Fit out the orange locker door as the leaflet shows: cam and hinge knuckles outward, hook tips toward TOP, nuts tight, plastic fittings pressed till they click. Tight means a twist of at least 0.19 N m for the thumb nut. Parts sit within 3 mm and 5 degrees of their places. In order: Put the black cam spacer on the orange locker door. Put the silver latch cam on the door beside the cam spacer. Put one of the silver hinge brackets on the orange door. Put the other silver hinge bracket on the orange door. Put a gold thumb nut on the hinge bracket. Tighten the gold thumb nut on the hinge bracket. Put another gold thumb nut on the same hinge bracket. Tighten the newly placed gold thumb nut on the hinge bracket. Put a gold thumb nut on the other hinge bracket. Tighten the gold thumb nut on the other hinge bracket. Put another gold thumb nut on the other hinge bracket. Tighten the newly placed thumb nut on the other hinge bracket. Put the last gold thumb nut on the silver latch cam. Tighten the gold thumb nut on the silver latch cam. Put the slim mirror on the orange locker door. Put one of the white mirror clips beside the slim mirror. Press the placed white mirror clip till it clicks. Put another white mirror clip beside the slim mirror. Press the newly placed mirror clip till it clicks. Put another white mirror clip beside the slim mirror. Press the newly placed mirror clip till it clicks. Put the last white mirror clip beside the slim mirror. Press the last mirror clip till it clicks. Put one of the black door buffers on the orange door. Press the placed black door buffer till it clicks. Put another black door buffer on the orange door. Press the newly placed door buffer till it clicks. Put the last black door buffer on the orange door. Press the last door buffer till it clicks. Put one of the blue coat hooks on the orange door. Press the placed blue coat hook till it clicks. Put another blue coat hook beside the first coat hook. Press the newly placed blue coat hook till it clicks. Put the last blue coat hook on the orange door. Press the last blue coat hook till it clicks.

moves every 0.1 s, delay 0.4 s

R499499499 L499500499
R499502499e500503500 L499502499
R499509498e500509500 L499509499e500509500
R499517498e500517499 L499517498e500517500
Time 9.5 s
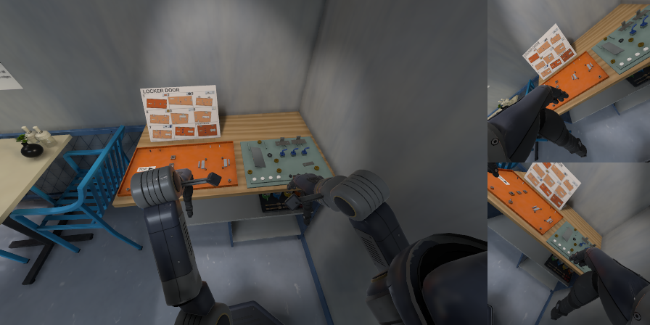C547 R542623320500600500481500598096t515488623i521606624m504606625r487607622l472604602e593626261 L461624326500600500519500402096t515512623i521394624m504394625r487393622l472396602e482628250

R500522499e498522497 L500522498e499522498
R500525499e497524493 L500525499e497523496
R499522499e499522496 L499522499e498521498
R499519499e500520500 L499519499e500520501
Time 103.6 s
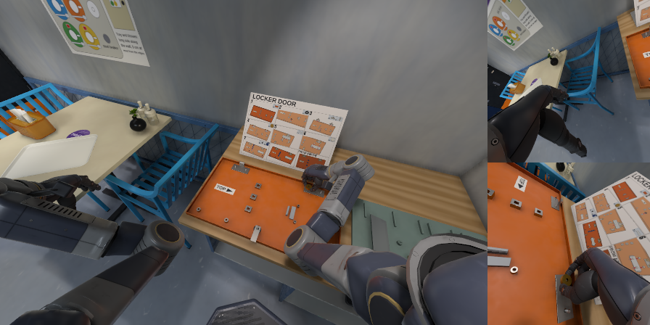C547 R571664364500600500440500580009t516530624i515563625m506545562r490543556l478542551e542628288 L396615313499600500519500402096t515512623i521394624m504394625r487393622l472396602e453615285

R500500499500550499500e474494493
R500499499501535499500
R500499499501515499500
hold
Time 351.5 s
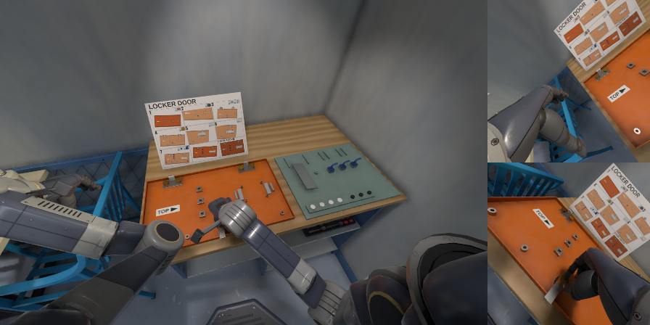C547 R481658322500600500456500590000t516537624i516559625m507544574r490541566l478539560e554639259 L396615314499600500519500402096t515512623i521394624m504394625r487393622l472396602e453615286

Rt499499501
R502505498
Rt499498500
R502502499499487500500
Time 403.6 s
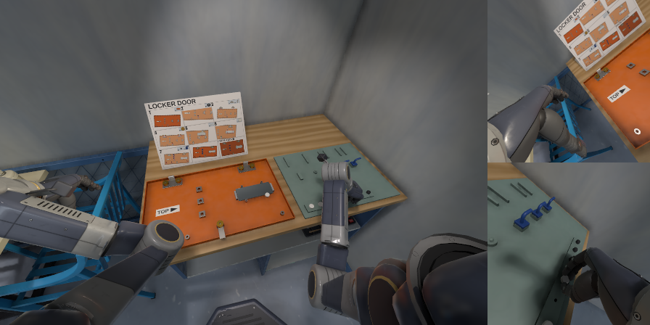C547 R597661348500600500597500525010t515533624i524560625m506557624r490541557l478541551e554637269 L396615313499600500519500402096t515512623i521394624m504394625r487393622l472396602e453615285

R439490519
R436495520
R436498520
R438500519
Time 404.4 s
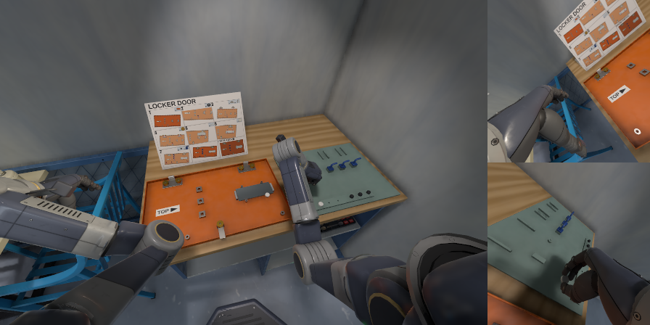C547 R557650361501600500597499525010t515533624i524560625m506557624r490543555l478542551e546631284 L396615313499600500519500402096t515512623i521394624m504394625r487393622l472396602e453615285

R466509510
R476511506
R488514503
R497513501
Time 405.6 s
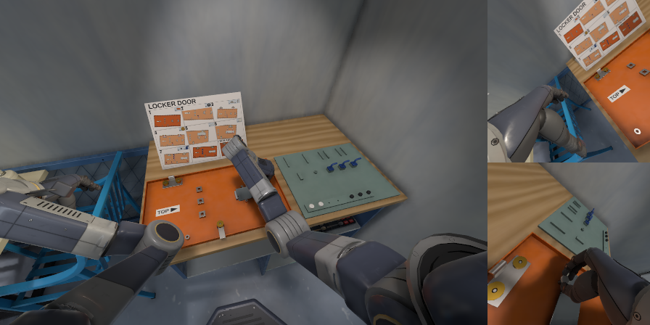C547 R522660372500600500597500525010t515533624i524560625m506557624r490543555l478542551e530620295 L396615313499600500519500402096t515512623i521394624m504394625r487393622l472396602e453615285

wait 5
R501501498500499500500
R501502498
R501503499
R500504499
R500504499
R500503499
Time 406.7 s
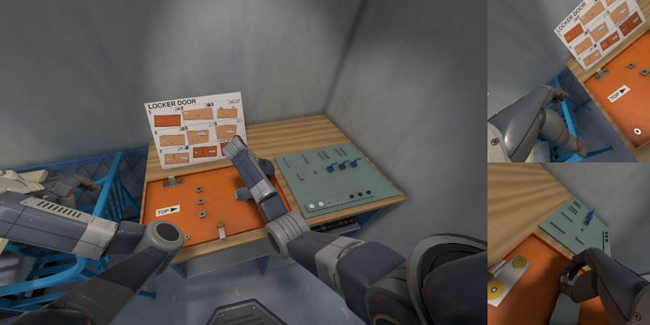C547 R522661372500600500597500526010t515533624i524560625m506557624r490543555l478542551e531621295 L396615313499600500519500402096t515512623i521394624m504394625r487393622l472396602e453615285

hold
hold
R501499499
R501497499
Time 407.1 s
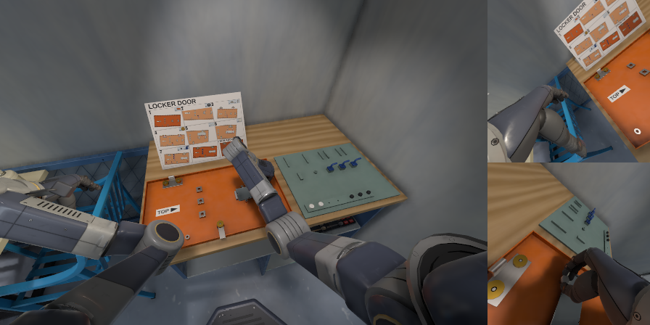C547 R522662372500600500597500526010t515533624i524560625m506557624r490543555l478542551e531621295 L396615313499600500519500402096t515512623i521394624m504394625r487393622l472396602e453615285

R502497499
hold
R502500499
R501502499
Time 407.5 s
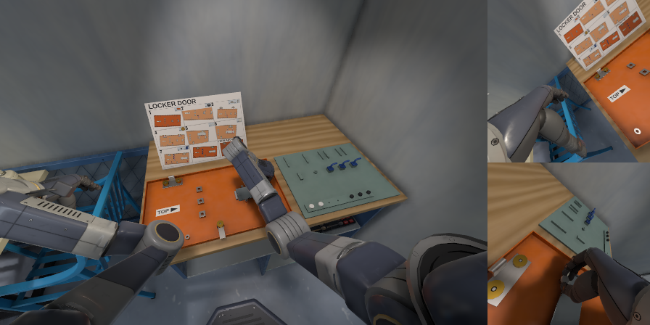C547 R522662372500600500597500526010t515533624i524560625m506557624r490543555l478542551e531621295 L396615313499600500519500402096t515512623i521394624m504394625r487393622l472396602e453615285

R501504499
R501503499
hold
hold
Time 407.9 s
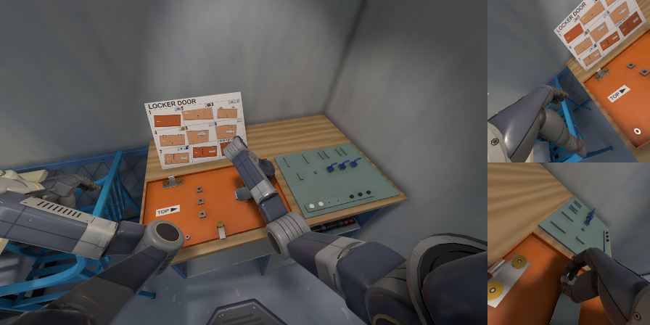C547 R523662372500600500597500526010t515533624i524560625m506557624r490543555l478542551e531621295 L396615313499600500519500402096t515512623i521394624m504394625r487393622l472396602e453615285

R501500499t501507498i499494498m500498499
R501501499t500503500i500498500m500499500
Rt500499500i500501500m500501500
Rt500498500i500503500m500502500
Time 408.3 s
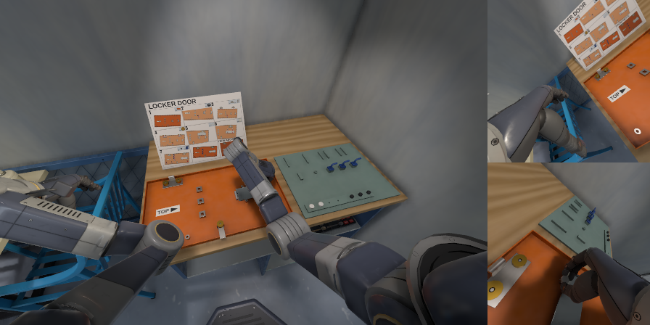C547 R523663372500600500597500526010t515533624i524560625m506557624r490543555l478542551e531621294 L396615313499600500519500402096t515512623i521394624m504394625r487393622l472396602e453615285

R500493499t500497500i500504500m500504500
R499486498t500497500i500504500m500504500
R492489493t500498500i500503500m500504500r500499502l500499501
R486497488i500502500m500504501r500498504l500498504
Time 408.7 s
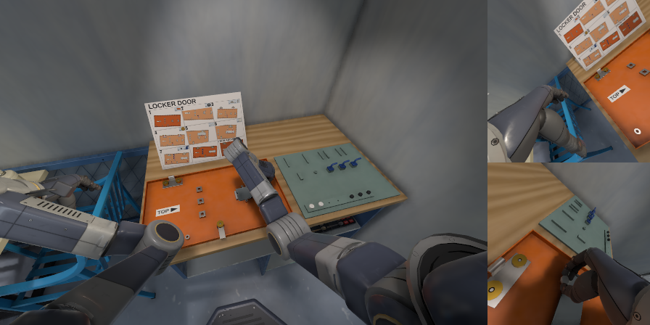C547 R523663372500600500597500526013t515531624i524560625m506558624r490543555l478542551e531621294 L396615313499600500519500402096t515512623i521394624m504394625r487393622l472396602e453615285

R490504490t500499500r500496505l501497504
R497508495i500501500m500503501r500498506l501499505
R501510498r500500503
R502510498r500500502l501500503
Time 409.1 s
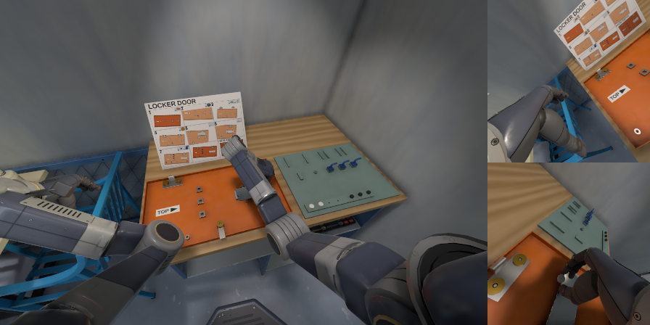C547 R520660370500600500597500526020t515529624i524565625m506563624r490543557l478541551e530621294 L396615313499600500519500402096t515512623i521394624m504394625r487393622l472396602e453615285

R501513497r500500502l500500502
R501515496i500503501l500500502
R501515496r500500502
hold
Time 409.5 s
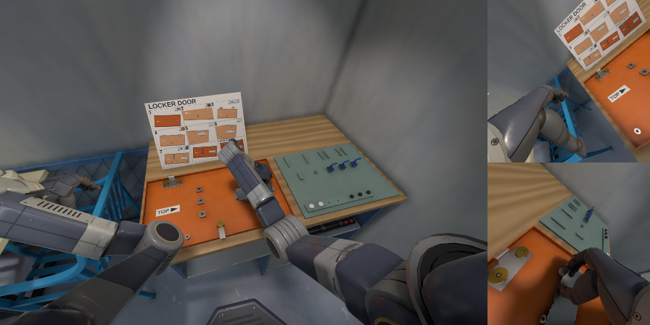C547 R518662369501600501597499526023t515528624i524564624m506566625r490540563l479539557e530622293 L396615313499600500519500402096t515512623i521394624m504394625r487393622l472396602e453615286

Ri500504502
hold
R501512496t500499500i501506503m500501500
R500500498r500500501
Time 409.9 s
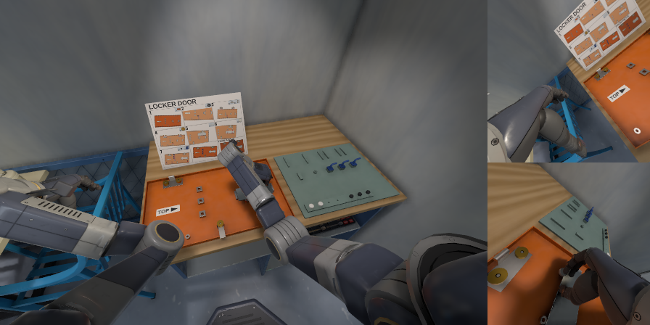C547 R519662369501600503597498526023t515528624i523564624m506566625r490540565l478539559e530622293 L396615314500600500519500402096t515512623i521394624m504394625r487393622l472396602e453615286

R502487498t500499500i501507503
R513479495499500501500e509503501
R525477487i500499499
R540482476i499497498
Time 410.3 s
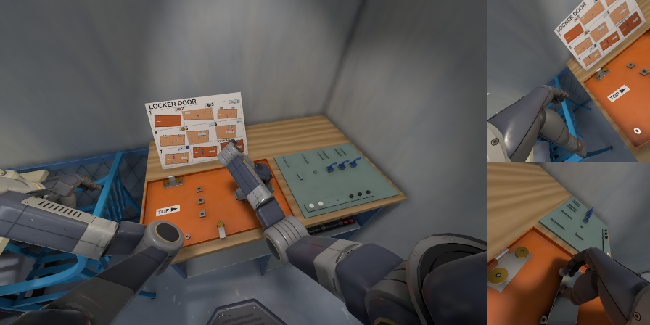C547 R518662369501600502597498526024t515527624i524565625m506567625r490540565l478539559e530622293 L396615314499600500519500402096t515512623i521394624m504394625r487393622l472396602e453615286

R553486470
R559493468i500498499
R559499468500501500500i500499500
R554505470
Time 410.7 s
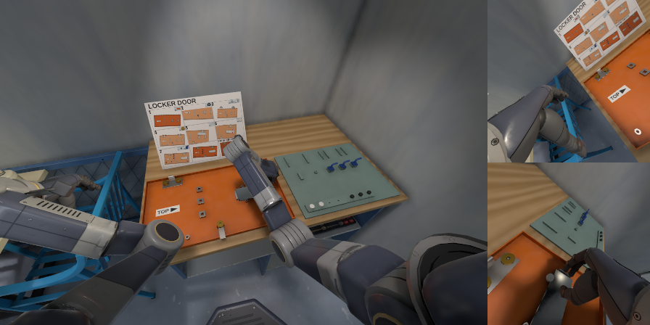C547 R529653363500600500597500526026t515527624i524569626m506567625r490540566l478539559e536627288 L396615313499600500519500402096t515512623i521394624m504394625r487393622l472396602e453614285

R547510473
R539512478
R532513482
R522515487
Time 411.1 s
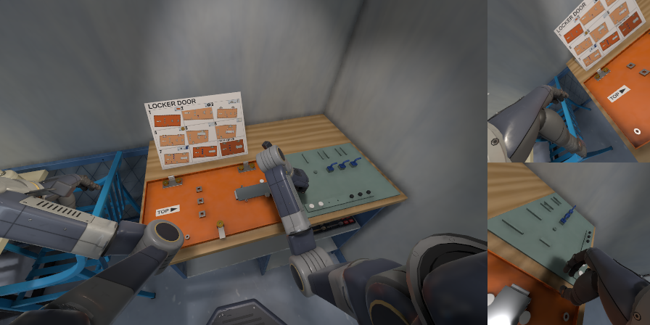C547 R551652351499600501597500525026t515527624i524567625m506567625r490540566l478539559e545634278 L396615313499600500519500402096t515512623i521394624m504394625r487393622l472396602e453614285

R513516493
R506513497
R501509498
hold
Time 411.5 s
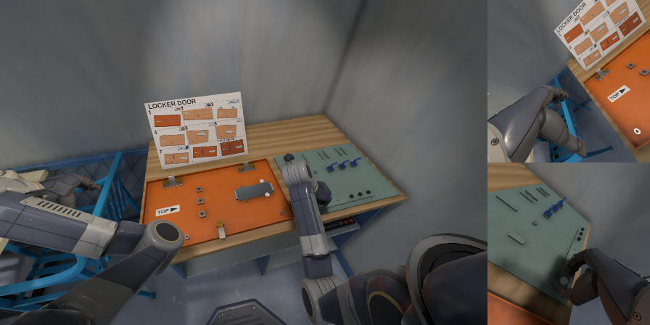C547 R568659341499600500597500525026t515527624i524567625m506567625r490540566l478539559e550638262 L396615313499600500519500402096t515512623i521394624m504394625r487393622l472396602e453614286

hold
R500500500
hold
hold
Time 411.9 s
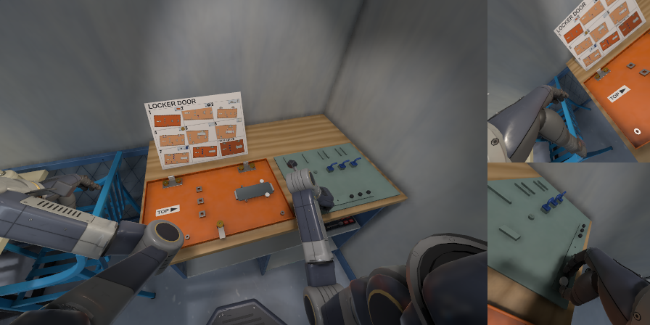C547 R569663340500600500597500525026t515527624i524567625m506567625r490540566l478539559e551639260 L396615313499600500519500402096t515512623i521394624m504394625r487393622l472396602e453614286

hold
hold
Rm500501501
hold
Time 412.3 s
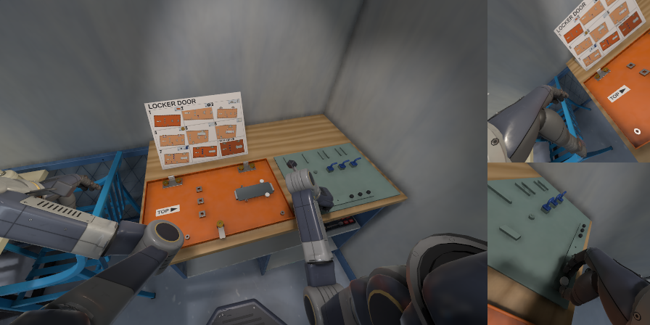C547 R569663341500600500597500525025t515527624i524567625m506567625r490540566l478539559e551639260 L396615313499600500519500402096t515512623i521394624m504394625r487393622l472396602e453614286

hold
hold
hold
hold
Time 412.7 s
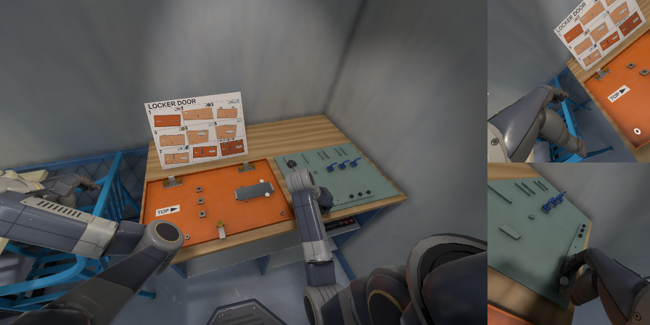C547 R569663341500600500597500525026t515527624i524567625m506567625r490540566l478539559e551639260 L396615313499600500519500402096t515512623i521394624m504394625r487393622l472396602e453614286

hold
R498501500
R497502500
R498502500499500500500m501501500
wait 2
Rt500502500i500498500m500498500
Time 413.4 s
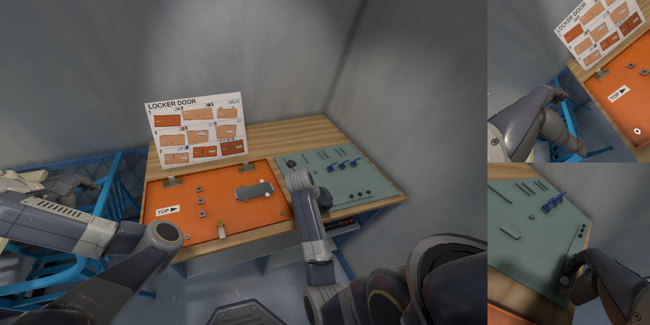C547 R569663341500600501597500525026t515527624i524567625m506567625r490540566l478539559e551639260 L396615313499600500519500402096t515512623i521394624m504394625r487393622l472396602e453614286

Rt500504500i500496500m500495500
Ri500495500
Rt500504500i500495500m500495500
Rt500504500i500495500m500496500
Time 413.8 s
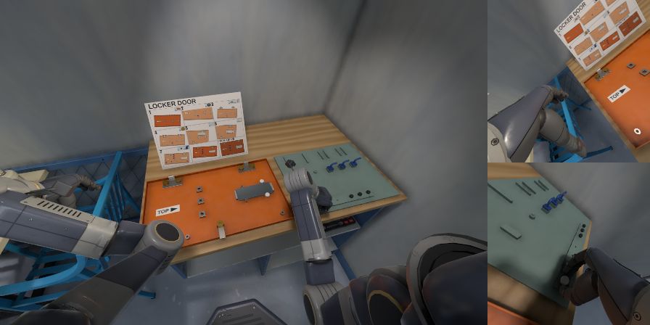C547 R569663341501600500597499525025t515527624i524567625m507567625r490540566l478539559e551639261 L396615314499600500519500402096t515512623i521394624m504394625r487393622l472396602e453615286

Ri500496500
Ri500499500m499500500
Rt501505499i500498499m499498499r500500499
Rt502509497i499496498m500496498r500500497l501500498
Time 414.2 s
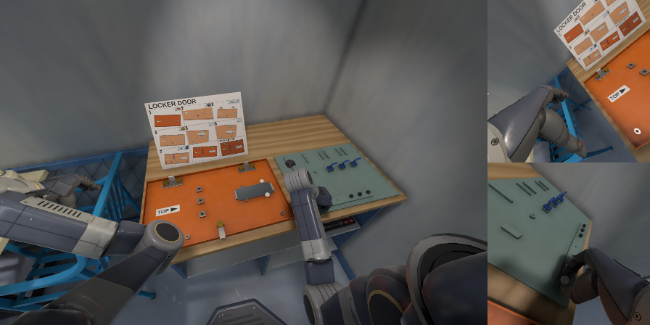C547 R568663341500600500597500525015t514531624i524561625m507560625r490540566l478539559e551639261 L396615314499600500519500402096t515512623i521394624m504394625r487393622l472396602e453615286

Rt502512496i499494498m500494498
Rr500500497l501500497
Ri499494498r500500497
Rr500500497l500500498
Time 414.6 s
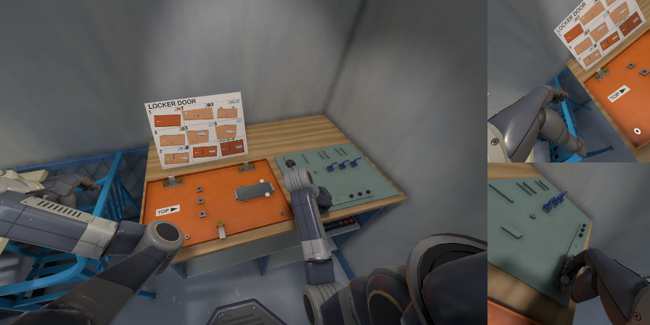C547 R568663341500600500597500525013t514532624i524560625m506559625r490540566l478539559e551639261 L396615314499600500519500402096t515512623i521394624m504394625r487393622l472396602e453614286

Rr500500497l500500498
Rr500500497l500501498
hold
Rr500501498l500501498
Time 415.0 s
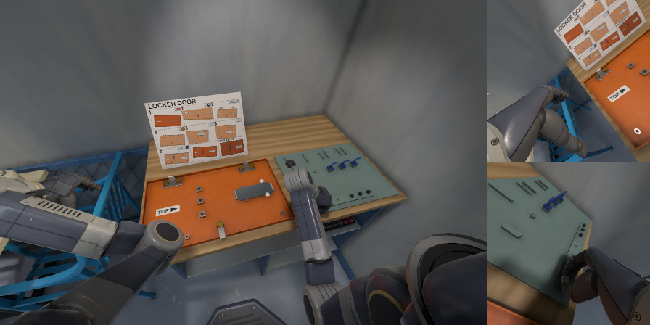C547 R569663341500600500597500525010t515533623i524560625m506558625r490540562l479540556e551639261 L396615313499600500519500402096t515512623i521394624m504394625r487393622l472396602e453614286

hold
hold
R500496498r500501499l500501499
R498490499
